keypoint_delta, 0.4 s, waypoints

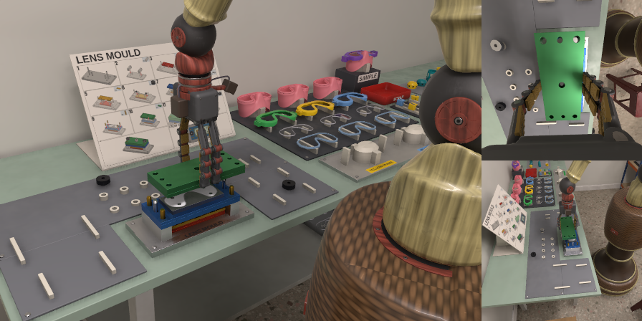R -72 462 855, 2 100 0, 61 -1 -80, 84. Base. Camera 573, 2 46 89, 100 -4 0

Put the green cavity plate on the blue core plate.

R491503468508500488490501511 B500500500
